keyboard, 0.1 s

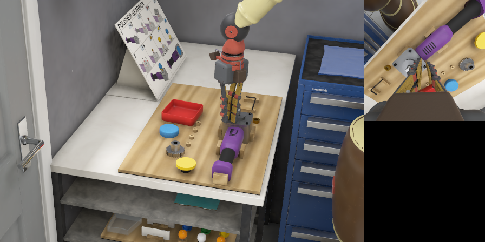R 159 846 1601, 0 100 0, -79 0 -61, 14. Base. Camera 943, 1 48 88, 100 -2 0

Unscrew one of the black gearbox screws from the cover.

> e2 z7
